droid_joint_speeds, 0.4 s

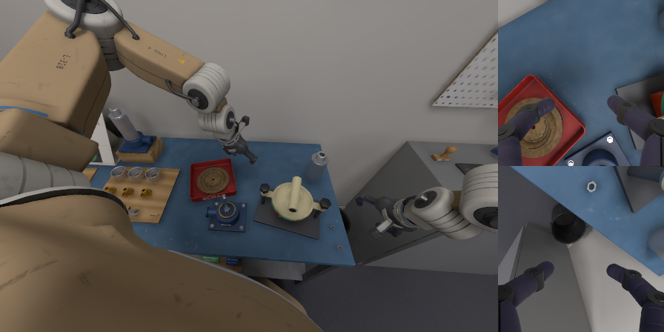R joints 101 20 -120 103 -52 -19 105, 469 -154 114, 40 11 -91, 38 89 27, 59, tips 0 -39 146, 0 37 146. L joints 115 40 -126 123 -58 -19 -103, 425 280 161, 40 0 -92, 0 -100 0, 59, tips 0 38 146, 0 -38 146. Torso joints 501. Base. Head 32 50. Camera 87 42 606, 54 34 -77, 53 -85 0

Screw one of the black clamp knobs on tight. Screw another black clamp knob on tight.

[-0.01, 0.01, 0.00, -0.01, 0.01, 0.00, -0.02, 0.52, 0.000, 0.000, 0.000, 0.000, 0.000, 0.000, 0.00, 0.00, 0.00, 0.00, 0.00, 0.00, 0.00, 0.52, 0.000, 0.000, 0.000, 0.000, 0.000, 0.000, 0.000, 0.000, 0.000, 0.000, 0.00, 0.00]
